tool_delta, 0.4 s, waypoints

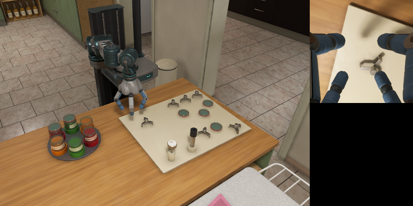R -110 744 1007, 0 100 0, 100 0 9, 72, tips 0 -46 158, 45 0 157, 0 45 157, -45 0 157. Base. Camera 847, 0 58 81, 100 0 0

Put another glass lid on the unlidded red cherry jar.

R518648510499499517499t500500500i501500500m500500500r500500500 B500500500
